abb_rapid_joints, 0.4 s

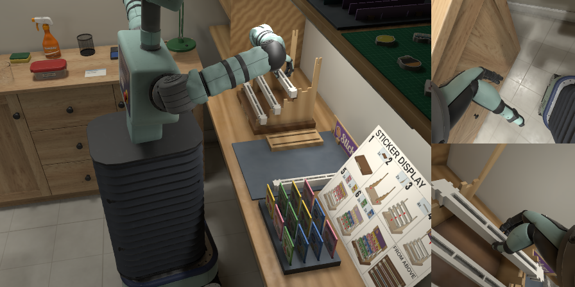R joints 111 29 -91 87 96 -90 122, 547 36 1028, 0 0 -100, 99 -13 0, 18, tips 12 22 105, 18 52 106, 3 53 105. L joints 27 107 -109 129 6 -28 166, 68 430 752, -24 -52 -82, -34 -74 57, 81, tips 13 10 103, 18 -89 104, 3 -90 105. Torso joints 252. Base. Camera -162 -1284 1844, 24 75 -62, 95 -32 -1
T_ROB_R: MoveAbsJ [110.6,28.8,-91.1,87.4,95.5,-90.1,121.7], vmax, fine, tool0;
T_ROB_R: g_MoveTo 17.7;
T_ROB_R: Set_thumb [12.2,22.2,105.5];
T_ROB_R: Set_index [18.4,52.3,105.5];
T_ROB_R: Set_middle [2.6,52.9,105.2];
T_ROB_L: MoveAbsJ [26.5,107.0,-109.2,129.3,6.0,-28.1,165.5], vmax, fine, tool0;
T_ROB_L: g_MoveTo 80.6;
T_ROB_L: Set_thumb [12.7,10.3,103.3];
T_ROB_L: Set_index [17.8,-89.0,104.3];
T_ROB_L: Set_middle [3.4,-89.5,105.2];
Set_torso [252.2];
Set_base [0.0,0.0,0.0];

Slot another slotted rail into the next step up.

T_ROB_R: MoveAbsJ [110.0,28.5,-90.9,86.6,96.0,-89.6,121.4], vmax, fine, tool0;
T_ROB_R: g_MoveTo 3.0;
T_ROB_R: Set_thumb [12.3,33.1,103.2];
T_ROB_R: Set_index [18.0,46.6,103.9];
T_ROB_R: Set_middle [2.9,48.0,103.4];
T_ROB_L: MoveAbsJ [26.6,107.0,-109.2,129.3,6.1,-28.1,165.4], vmax, fine, tool0;
Set_base [0.1,0.1,0.0];
